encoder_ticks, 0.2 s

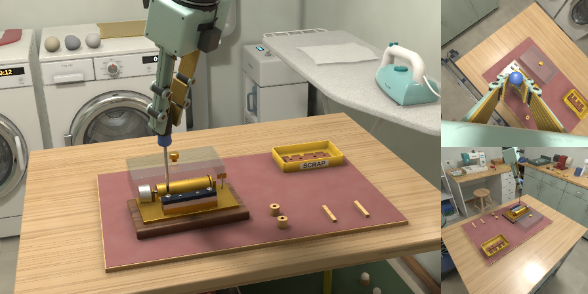R joints 33 25 112 -17 24 28, 658 -460 250, 21 -28 -94, -74 -67 4, 31. Torso joints 145. Camera 755 580 652, -17 -90 -41, -98 20 -3
2426,2332,3327,1856,2324,2372,31,145

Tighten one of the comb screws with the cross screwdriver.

2449,2329,3332,1976,2306,2134,0,145
